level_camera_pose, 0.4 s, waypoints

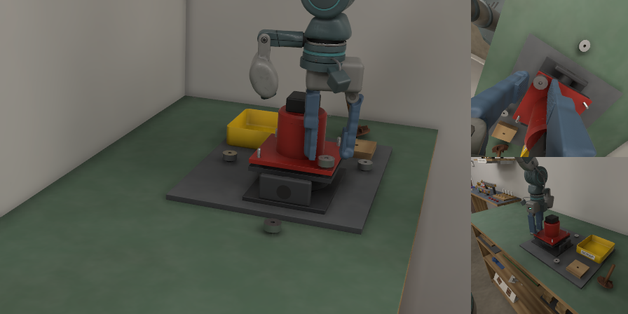R 141 388 1048, 0 100 0, -100 0 7, 37. Camera 488, 1 36 93, 100 -4 0
R535597512500600500400500507037

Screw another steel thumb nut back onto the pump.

R535572513500600500400500504037
